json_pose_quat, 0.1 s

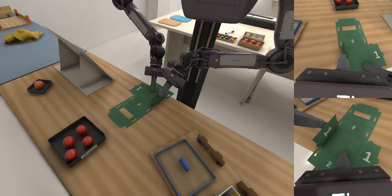R 209 -210 817, 64 9 -76, 14 -99 0, 0. L 289 -143 866, 50 -42 -76, -65 -76 0, 0. Base. Camera 848 -42 1373, -69 -22 -69, -32 95 2
{"right": {"position": [0.209, -0.210, 0.817], "rotation": [0.026, -0.935, -0.065, -0.347], "gripper": 0.000}, "left": {"position": [0.289, -0.143, 0.866], "rotation": [0.118, 0.879, -0.326, 0.326], "gripper": 0.000}, "base": [0.000, 0.000, 0.000]}

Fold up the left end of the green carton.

{"right": {"position": [0.208, -0.211, 0.813], "rotation": [0.024, -0.937, -0.067, -0.342]}, "left": {"position": [0.281, -0.151, 0.864], "rotation": [0.148, 0.846, -0.397, 0.323]}}
